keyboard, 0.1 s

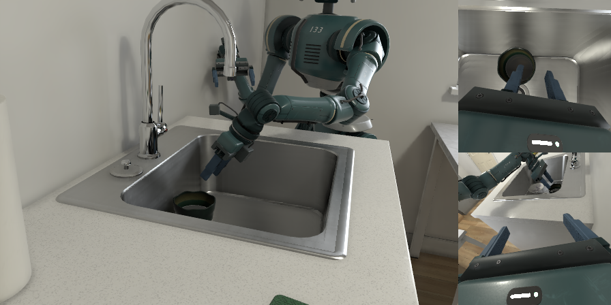R 28 229 1336, 12 38 -92, -99 6 -10, 110. L -27 376 903, -53 84 13, 44 14 89, 44. Camera 505, 1 34 94, 100 -4 0

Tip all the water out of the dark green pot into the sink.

L> f2 s1
